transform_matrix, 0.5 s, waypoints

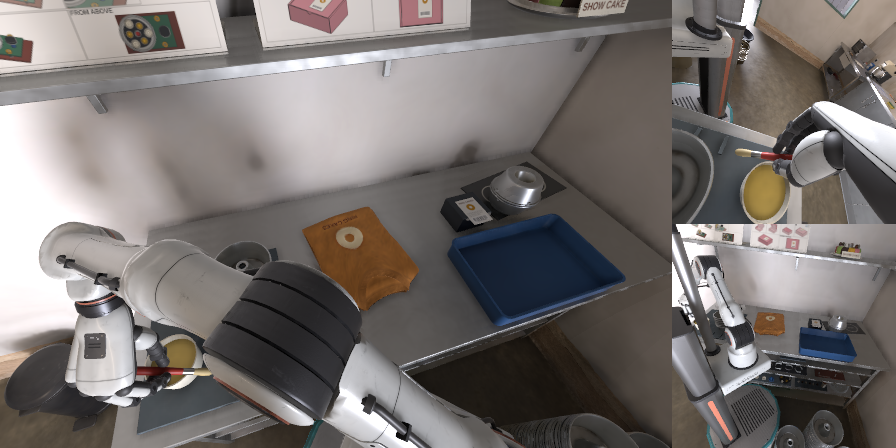R -32 577 1019, 9 2 -100, -88 -46 -9, 6, tips 21 53 176, 34 80 178, 9 80 179, -14 60 80, -31 60 72. Base. Head 26 50. Camera 8 194 1645, 58 28 -77, 44 -90 0
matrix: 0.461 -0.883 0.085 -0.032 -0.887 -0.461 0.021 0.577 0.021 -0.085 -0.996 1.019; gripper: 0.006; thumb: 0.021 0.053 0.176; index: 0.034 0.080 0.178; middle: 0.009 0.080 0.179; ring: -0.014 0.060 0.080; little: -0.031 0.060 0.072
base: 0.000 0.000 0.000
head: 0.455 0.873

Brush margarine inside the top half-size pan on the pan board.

matrix: 0.317 -0.946 0.063 -0.035 -0.909 -0.284 0.306 0.647 -0.272 -0.154 -0.950 1.046; gripper: 0.000; thumb: 0.024 0.080 0.166; index: 0.032 0.068 0.173; middle: 0.008 0.065 0.172; ring: -0.015 0.060 0.080; little: -0.030 0.059 0.073
